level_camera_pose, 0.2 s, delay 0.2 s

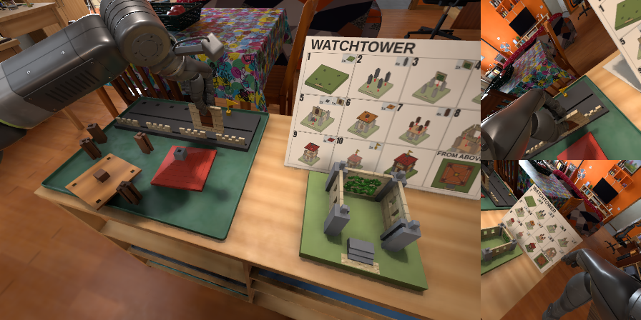R 470 113 100, 0 100 0, -5 0 100, 96, tips 15 -12 123, 21 106 124, 4 106 125, -13 107 122, -28 104 102. L -101 271 416, 1 100 2, -29 2 -96, 1, tips 15 -38 124, 24 -53 126, 7 -54 125, -10 -42 56, -22 -42 51. Base. Camera 420, -4 74 67, 100 6 0
R617528275500600500495500600096t500500500i500500500m500500500r500500500l500500500 L475568354501600502471502404001t500500500i500500500m500500500r500500500l500500500 B500500500

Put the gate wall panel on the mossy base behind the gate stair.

R618528275500600500495500600096 L494564337501600502471502404000t502482493i497511496m498508497
